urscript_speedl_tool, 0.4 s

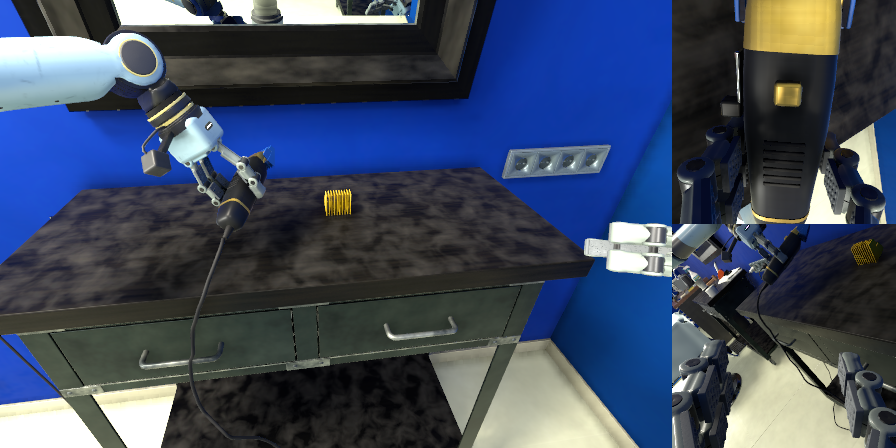R 282 213 289, -91 15 39, 40 55 73, 73. L -147 261 493, 50 86 9, 86 -47 -20, 44. Camera 362, 0 54 84, 100 0 0

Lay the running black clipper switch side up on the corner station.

speedl(in_tool([0.000, 0.000, 0.000, 0.00, 0.00, 0.00]), a=5) # right
rq_move(76) # right
speedl(in_tool([0.051, -0.238, -0.042, 0.75, -0.14, -0.47]), a=5) # left
rq_move(171) # left
